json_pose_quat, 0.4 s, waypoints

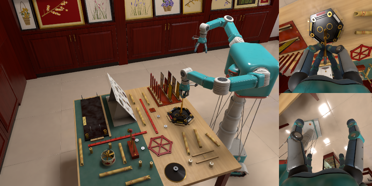R 313 -405 347, 0 0 -100, -81 -58 0, 126, tips 0 -73 123, 72 0 123, 0 72 123, -72 0 123. L 515 187 211, 0 0 -100, -78 63 0, 6, tips 0 9 123, 11 0 124, 0 -10 124, -9 0 123. Base. Camera 729 1470 1178, 8 -80 -59, -100 -9 -2
{"right": {"position": [0.313, -0.405, 0.347], "rotation": [0.000, -0.890, 0.456, 0.001], "gripper": 0.126, "thumb": [0.000, -0.073, 0.123], "index": [0.072, 0.000, 0.123], "middle": [0.000, 0.072, 0.123], "ring": [-0.072, 0.000, 0.123]}, "left": {"position": [0.515, 0.187, 0.211], "rotation": [0.002, -0.431, 0.902, -0.001], "gripper": 0.006, "thumb": [0.000, 0.009, 0.123], "index": [0.011, 0.000, 0.124], "middle": [0.000, -0.010, 0.124], "ring": [-0.009, 0.000, 0.123]}, "base": [0.000, 0.000, 0.000]}

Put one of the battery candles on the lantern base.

{"left": {"position": [0.515, 0.186, 0.211], "rotation": [0.001, -0.726, 0.688, 0.000], "gripper": 0.016, "thumb": [0.000, 0.015, 0.123], "index": [0.015, 0.000, 0.123], "middle": [0.000, -0.015, 0.123], "ring": [-0.014, 0.000, 0.123]}}
